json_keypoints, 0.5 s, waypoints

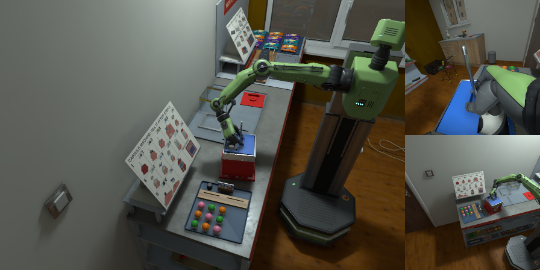R 376 -521 200, -12 68 -73, 98 18 1, 14, tips 15 27 124, 15 66 126, 6 45 63, -10 43 55. Base. Camera 1432 -315 1210, -69 -27 -67, -35 94 -2
{"arm": {"points": [390.2, -601.9, 287.0, 359.7, -523.6, 199.8, 392.8, -517.6, 200.1], "thumb": [15.3, 26.7, 124.0], "index": [15.5, 66.0, 125.8], "middle": [6.4, 44.6, 63.1], "ring": [-9.9, 42.8, 55.4]}, "base": [0.0, 0.0, 0.000]}

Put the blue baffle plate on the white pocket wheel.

{"arm": {"points": [389.2, -603.1, 284.9, 366.5, -522.7, 198.2, 386.7, -519.4, 198.4], "thumb": [17.6, 44.6, 119.0], "index": [18.0, 48.0, 120.3], "middle": [6.4, 44.2, 63.1], "ring": [-9.9, 42.4, 55.8]}}
